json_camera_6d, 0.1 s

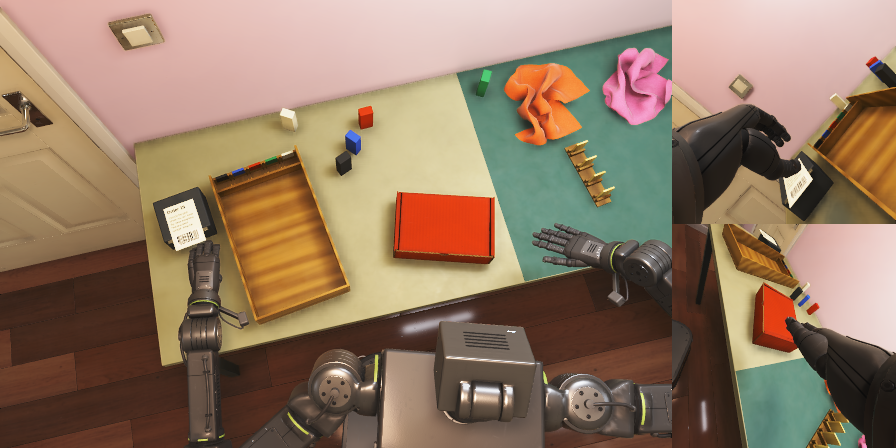R 499 83 1293, 5 30 95, -82 -54 21, 25, tips 47 87 62, 22 121 81, 4 129 86, -14 119 85, -34 103 72. L -262 73 1312, -7 -28 96, 3 96 28, 28, tips 13 -19 105, 17 -59 105, 4 -60 105, -10 -60 102, -23 -62 92. Base. Camera 1448, -5 -31 -95
{"right": {"position": [0.499, 0.083, 1.293], "rotation": [-0.576, 0.787, -0.220, -0.816, -0.538, 0.211], "gripper": 0.025, "thumb": [0.047, 0.087, 0.062], "index": [0.022, 0.121, 0.081], "middle": [0.004, 0.129, 0.086], "ring": [-0.014, 0.119, 0.085], "little": [-0.034, 0.103, 0.072]}, "left": {"position": [-0.262, 0.073, 1.312], "rotation": [0.997, -0.045, 0.056, 0.027, 0.960, 0.280], "gripper": 0.028, "thumb": [0.013, -0.019, 0.105], "index": [0.017, -0.059, 0.105], "middle": [0.004, -0.060, 0.105], "ring": [-0.010, -0.060, 0.102], "little": [-0.023, -0.062, 0.092]}, "base": [0.000, 0.000, 0.000]}

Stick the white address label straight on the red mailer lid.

{"right": {"position": [0.499, 0.083, 1.293], "rotation": [-0.576, 0.787, -0.220, -0.816, -0.538, 0.211], "gripper": 0.025, "thumb": [0.047, 0.087, 0.062], "index": [0.022, 0.121, 0.080], "middle": [0.004, 0.129, 0.086], "ring": [-0.015, 0.121, 0.082], "little": [-0.034, 0.104, 0.072]}, "left": {"position": [-0.302, 0.078, 1.312], "rotation": [0.969, -0.239, 0.062, 0.201, 0.911, 0.361], "gripper": 0.028, "thumb": [0.013, -0.019, 0.105], "index": [0.017, -0.059, 0.105], "middle": [0.004, -0.060, 0.105], "ring": [-0.010, -0.060, 0.103], "little": [-0.023, -0.062, 0.092]}, "base": [0.000, 0.000, 0.000]}
